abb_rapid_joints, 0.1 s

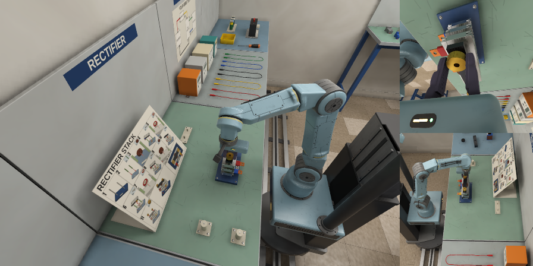R joints 12 8 35 98 -31 90 90, 443 135 1033, 0 0 -100, 100 -5 0, 28. Torso joints 359. Base. Camera 414 634 1684, 18 -66 -73, -97 -24 -3
MoveAbsJ [11.9,7.6,35.4,98.2,-31.2,90.1,90.4], vmax, fine, tool0;
g_MoveTo 28.5;
Set_torso [359.3];
Set_base [0.0,0.0,0.0];

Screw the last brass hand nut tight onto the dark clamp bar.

MoveAbsJ [9.9,6.8,31.9,98.8,-30.2,89.9,114.8], vmax, fine, tool0;
g_MoveTo 0.0;
Set_base [0.0,-0.1,0.0];
